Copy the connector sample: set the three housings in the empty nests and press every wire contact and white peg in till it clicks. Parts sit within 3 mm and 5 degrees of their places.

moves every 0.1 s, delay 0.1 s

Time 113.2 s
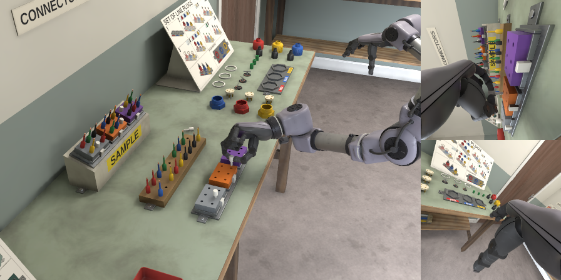C534 R631656615485597517445477580096t515488623i526605624m505606625r484606622l460602603e690634519 L514675495448553433585525454001t515466608i522445610m505456565r488458558l472461553e612634459

L499501500t501493497i499506497m500500501
L499504500t502490495i499509495m500499500r500499499l500500499
L499504500m500499499
L500503500t502489495r500499498l500499499
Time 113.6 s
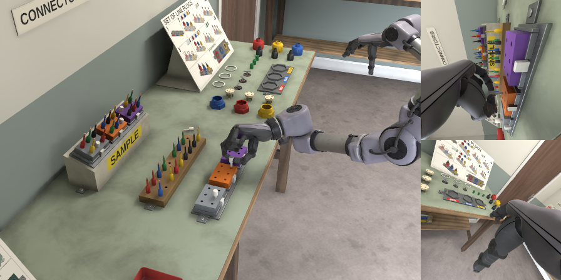C534 R631656615485597517445477580096t515488623i526605624m505606625r484606622l460602603e690634519 L514676495448553432585525454001t515466608i522445610m505455565r488458558l472461552e612634459

Lm500500498l500499499
hold
hold
hold
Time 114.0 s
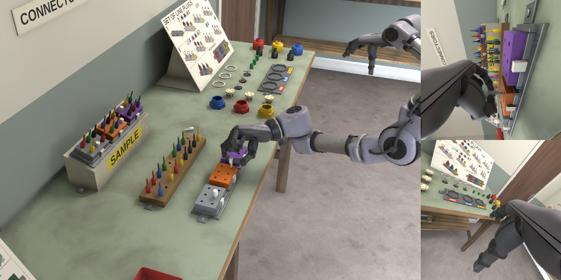C534 R631656615485597517445477580096t515488623i526605624m505606625r484606622l460602603e690634519 L514677495448553432585525454000t515466608i522445610m505455563r488457556l472460551e611634459

hold
L500501500
L500504500
L500505500
hold
